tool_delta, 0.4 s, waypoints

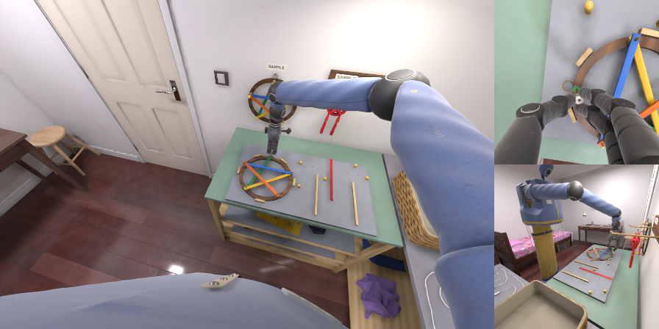R 140 784 736, 0 100 0, -13 0 -99, 1, tips 0 -13 176, 15 12 178, -15 9 178. Base. Camera 886, 0 78 62, 100 0 0

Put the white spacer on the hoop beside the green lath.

R499498505500501500499t500504499i500495498m500498499 B500500500
